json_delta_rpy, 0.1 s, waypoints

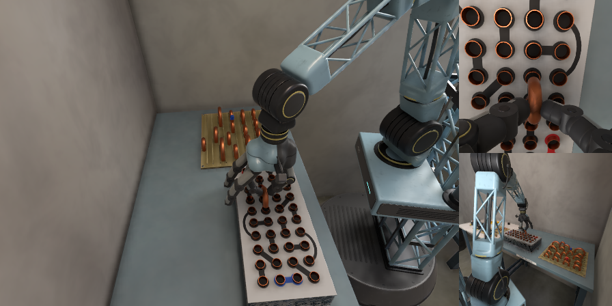R 518 357 150, 6 1 -100, 97 23 6, 8, tips 0 -17 175, 30 96 175, 0 14 177, -30 96 175. Base. Camera 501 828 694, 17 -73 -66, -98 -18 -5

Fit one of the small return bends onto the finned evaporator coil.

{"arm": {"position": {"x": -1.6, "y": 0.0, "z": -10.1}, "grip": 0.00, "thumb": {"thumb_x": 0.0, "thumb_y": 24.5, "thumb_z": -11.8}, "index": {"index_x": 0.0, "index_y": -1.7, "index_z": 0.9}, "middle": {"middle_x": 0.0, "middle_y": -36.5, "middle_z": -20.8}, "ring": {"ring_x": 0.0, "ring_y": -1.7, "ring_z": 0.9}}, "base": {"forward": 0.1, "left": 0.0, "turn_left": 0.0}}
